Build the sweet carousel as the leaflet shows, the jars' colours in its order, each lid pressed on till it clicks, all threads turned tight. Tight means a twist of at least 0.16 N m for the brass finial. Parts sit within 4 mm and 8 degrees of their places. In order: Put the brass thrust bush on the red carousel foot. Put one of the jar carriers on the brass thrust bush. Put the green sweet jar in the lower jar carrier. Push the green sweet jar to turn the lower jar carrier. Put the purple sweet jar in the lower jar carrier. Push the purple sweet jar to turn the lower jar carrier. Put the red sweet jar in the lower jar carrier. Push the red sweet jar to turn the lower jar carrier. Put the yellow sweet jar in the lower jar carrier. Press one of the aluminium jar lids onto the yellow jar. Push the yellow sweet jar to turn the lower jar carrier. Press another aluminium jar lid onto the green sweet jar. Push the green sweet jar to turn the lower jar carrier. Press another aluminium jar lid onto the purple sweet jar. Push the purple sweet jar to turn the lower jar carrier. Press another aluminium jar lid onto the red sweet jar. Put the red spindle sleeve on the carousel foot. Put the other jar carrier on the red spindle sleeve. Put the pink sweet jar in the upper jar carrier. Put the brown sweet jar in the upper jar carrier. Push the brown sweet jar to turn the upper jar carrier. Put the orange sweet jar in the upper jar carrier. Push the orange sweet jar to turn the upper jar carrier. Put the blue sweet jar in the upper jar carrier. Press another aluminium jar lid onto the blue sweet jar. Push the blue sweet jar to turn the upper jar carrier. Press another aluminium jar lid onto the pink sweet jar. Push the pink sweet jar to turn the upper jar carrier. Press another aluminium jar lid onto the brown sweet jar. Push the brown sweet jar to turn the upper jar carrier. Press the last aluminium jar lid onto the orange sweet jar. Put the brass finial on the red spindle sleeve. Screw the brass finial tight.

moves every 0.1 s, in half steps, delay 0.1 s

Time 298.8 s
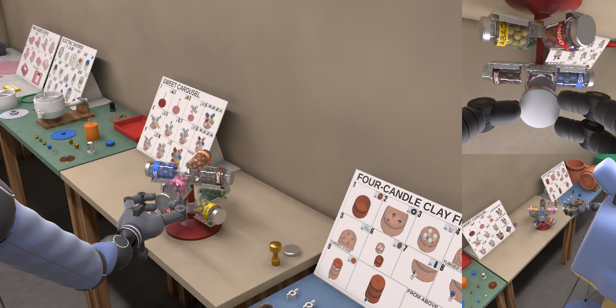C525 R449680577529507595404500529035t500470659i515527660m485527660e406594421

R503494532485504505500i500489496
R506494540479504506500t500515493m500488496
R505496536479502506500i500488496m500488495
R503496524485502505500
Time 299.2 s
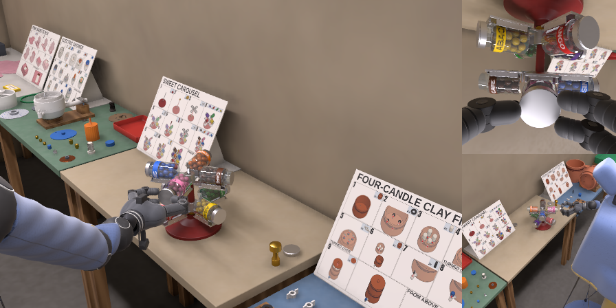C525 R450680584531519593405500532034t500471659i515527661m485527661e406594422

R501496518
R500496515
R501500510
R500504506
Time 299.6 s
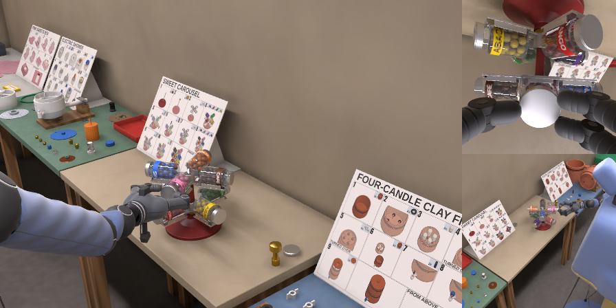C525 R451680588531524592405500532034t500471659i515527661m485527661e408594423

R499506504506500498500
R497508505512500497500
R498508507519500494500
R501506510524500491500
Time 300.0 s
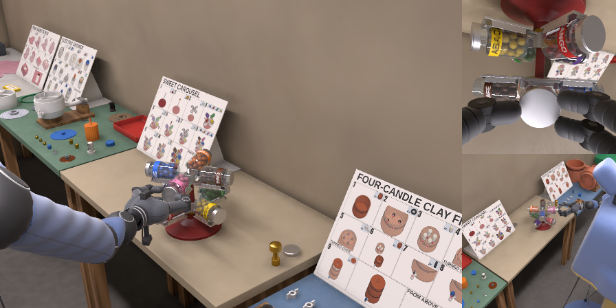C525 R451682589531518593405499532034t500471659i515527661m485527661e411596425

R502502512526500490500
R502498512524502491500
R498496509515502494500
R498498507
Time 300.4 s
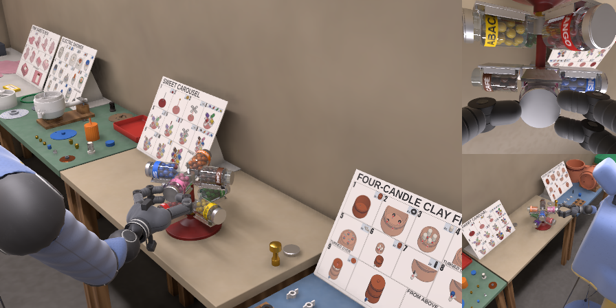C525 R452682590532500595405500532034t500471659i515527661m485527661e419602433

hold
R498496507502500499500
hold
R500498506
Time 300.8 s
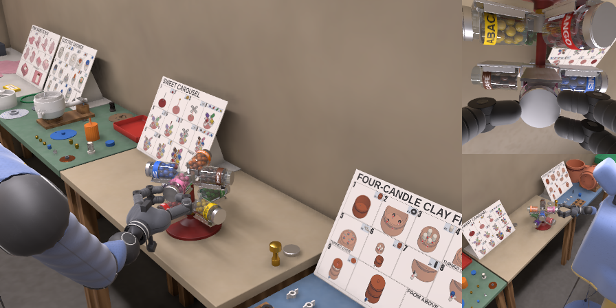C525 R452682590532499595405500532034t500471659i515527661m485527661e420604434

Rt500517491i500486494m500486494
R499502511504500499500t500520490i500484493m500483493
R501508516505500496500t500520489i500483492m500483492
R504508520t500520490
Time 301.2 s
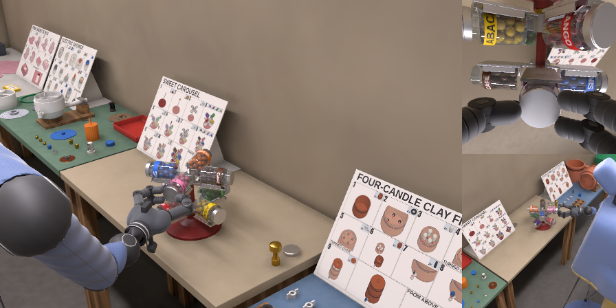C525 R452683590532497595405500532034t500471659i515527661m485527661e421604435

R505506524504500499500
hold
hold
hold
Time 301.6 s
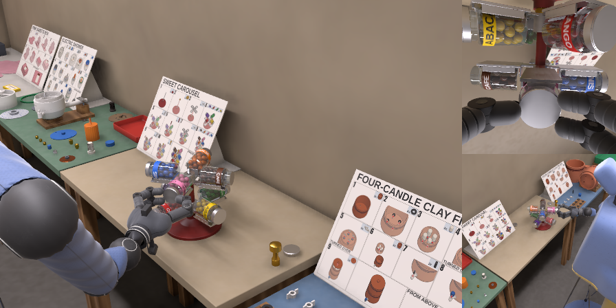C525 R452683591532495594405500532035t500471658i515527660m485528660e423607437

R501494510494500502500
R499488502490500503500t500515494i500487495m500486495
R499488502t500505498i500495498m500495498
Rt500499500i500501500m500501500
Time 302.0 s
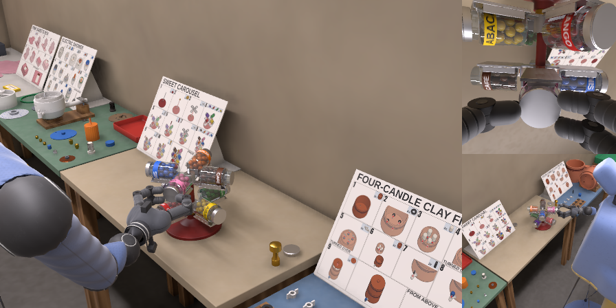C525 R452682591533499595405500533035t500471659i515527660m485527660e421604435

Rt500498500i500502500m500502500
Rt500496500i500504500m500504500
Rt500495500i500505500m500505500
Rt500494501i500507501m500507501
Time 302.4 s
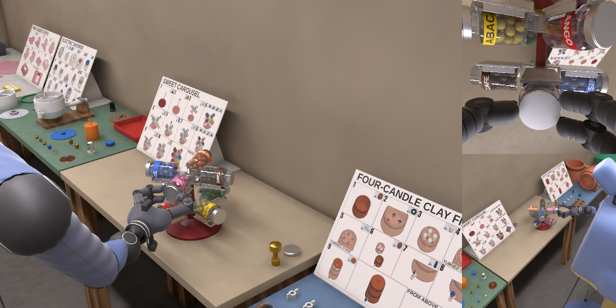C525 R452682591532499595405500532040t500468658i515530660m485530660e421604434

Ri500505501m500505501
Rt500498501i500503501
Rt500500501
R496498501t500500501
R496498507498500501500
